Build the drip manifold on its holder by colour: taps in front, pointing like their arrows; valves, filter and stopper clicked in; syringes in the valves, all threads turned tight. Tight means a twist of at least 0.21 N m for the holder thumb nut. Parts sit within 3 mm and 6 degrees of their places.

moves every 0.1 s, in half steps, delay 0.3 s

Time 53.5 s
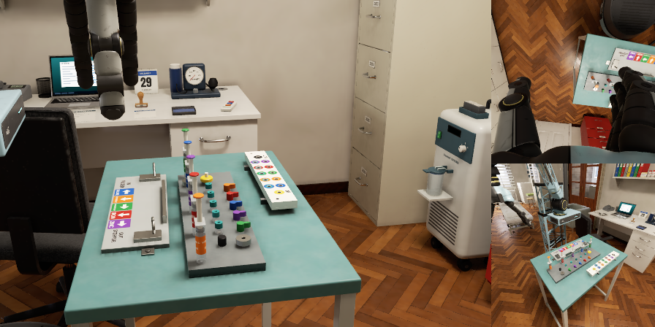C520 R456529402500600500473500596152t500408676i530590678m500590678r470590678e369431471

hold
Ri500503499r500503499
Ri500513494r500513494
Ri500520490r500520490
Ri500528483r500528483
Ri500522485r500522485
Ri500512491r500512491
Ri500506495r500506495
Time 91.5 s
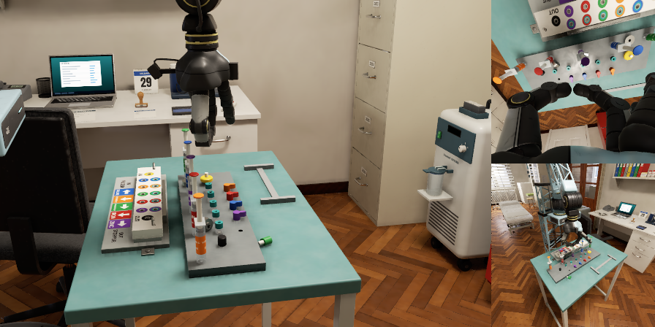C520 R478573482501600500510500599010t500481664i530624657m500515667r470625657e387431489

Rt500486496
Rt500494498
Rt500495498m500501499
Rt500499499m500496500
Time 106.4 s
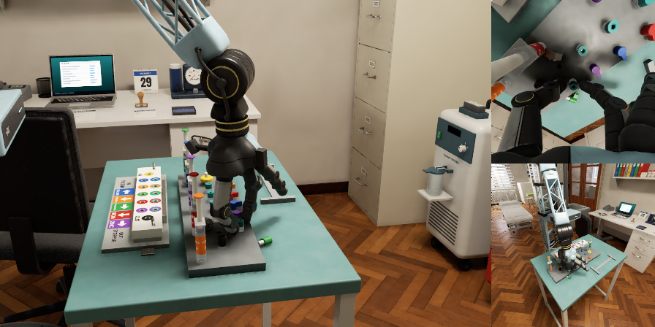C520 R493607467505600506552492585023t500476676i530624658m500522678r470624657e411453475

R486398503497550499500
R481394505497570499500
R479410506496580501500
R479434506496582501500
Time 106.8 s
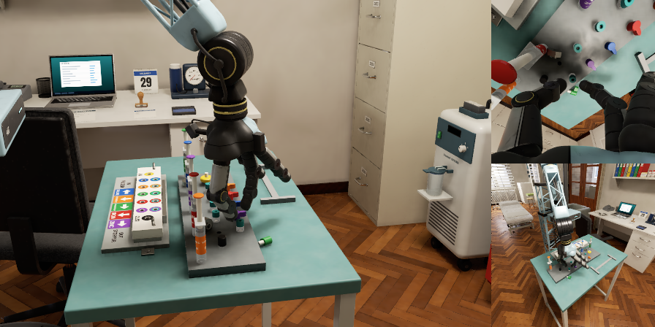C520 R492594467506600504564493577023t500476676i530621660m500522678r470625657e404444482

R481464505496582501500i500504496
R480486503495582504500
R481506505495582504500
R481522505495582504500
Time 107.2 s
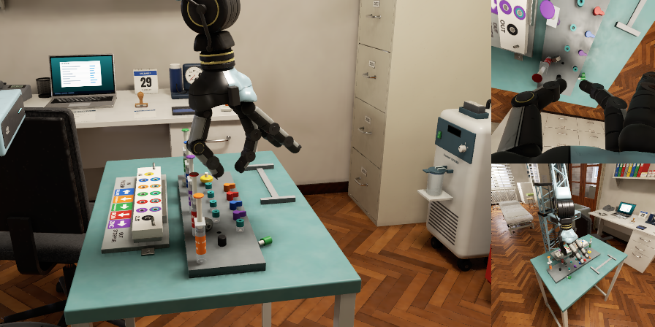C520 R488578468508600499593493536023t500476676i530622660m500522678r470625657e397435494

R480548503497582503500
R482574503498580505500e553532523
R484590504498570505500
R488590502497556503500
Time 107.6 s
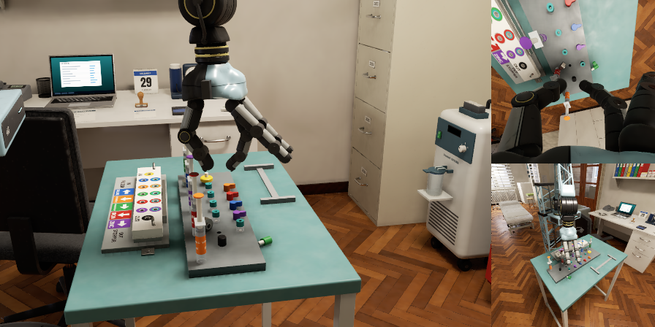C520 R484578469503600492597495476023t500476676i530622660m500522678r470625657e399434505

R492566501498534501500
R496538501500514500500
R497514499
hold
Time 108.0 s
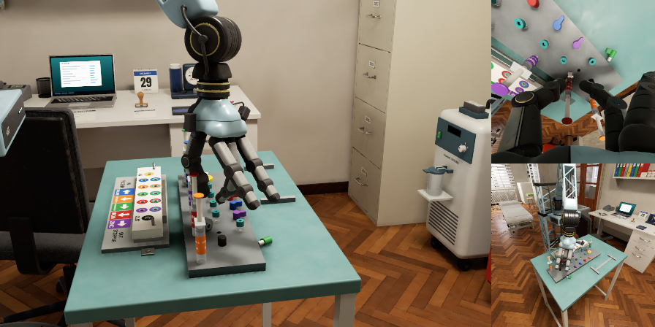C520 R480597469495599491570497428023t500476676i530622660m500522678r470625657e414444509

hold
hold
hold
R497504499
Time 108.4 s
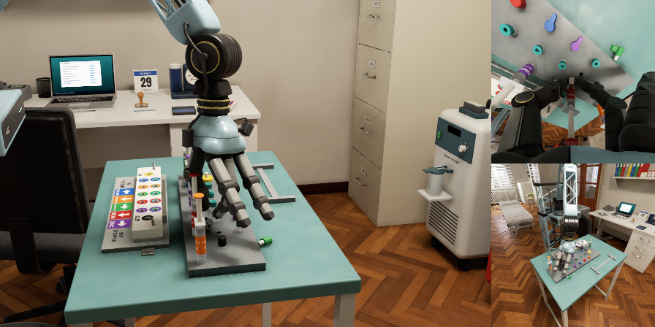C520 R480600469495599491568497426023t500476676i530622660m500522678r470625657e415444509

R495510498
R493516494
R493520492
R493522492
R493520494
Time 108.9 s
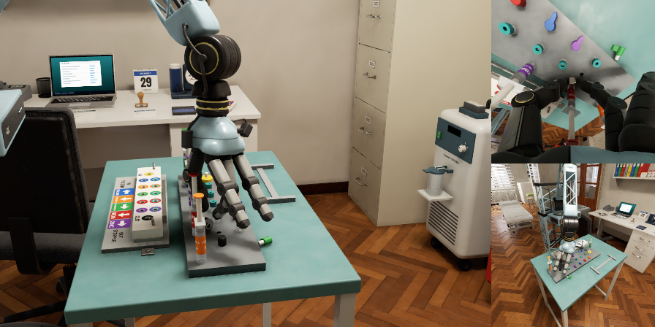C520 R479601469495599491568497427023t500476676i530622660m500522678r470625657e415445509

R494516496
R497510497
R497506499
R497504499
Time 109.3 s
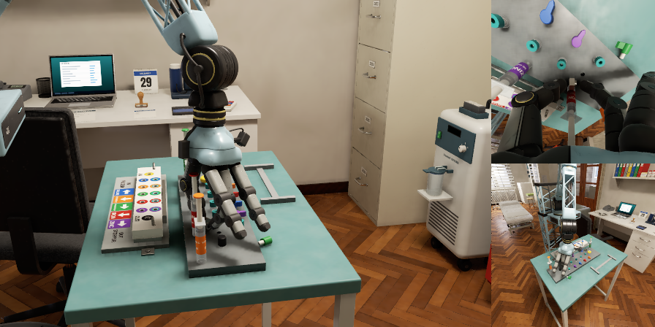C520 R478605467495599491568497427023t500476676i530622660m500522678r470625657e417447507

hold
R500500500
Rt500502500i500503497m500498500
Rt500505500m500494500
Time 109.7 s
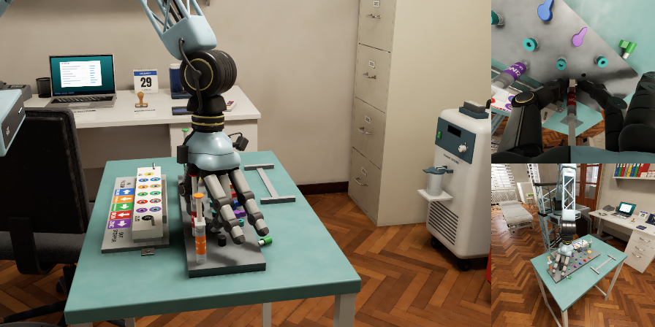C520 R477607467495599491568497427023t500476676i530622660m500522678r470625657e417447507

Rt500505500
Rt500505500m500494500
Rt500505500m500494500
Rt500505500m500494500
Rt500502499m500496498
